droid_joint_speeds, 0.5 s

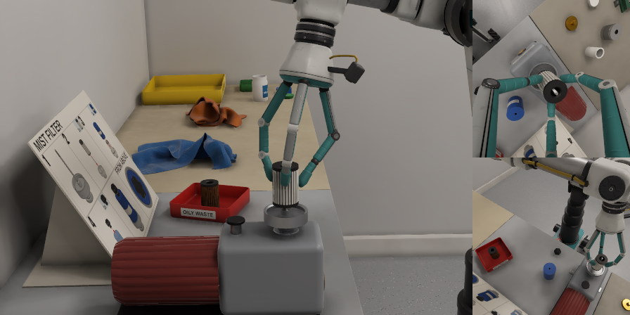R joints 107 -3 -89 87 -91 77 -108, 446 274 225, 22 24 -95, 91 30 29, 35, tips 0 -23 199, 20 12 199, -22 13 199. Torso joints 310. Camera 508 1305 577, 1 -96 -30, -100 0 -3

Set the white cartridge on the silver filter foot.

[-0.04, 0.00, -0.03, 0.02, -0.04, -0.03, 0.02, 0.89, 0.000, 0.000, 0.000, 0.000, 0.000, 0.000, 0.000, 0.000, 0.000, 0.000]
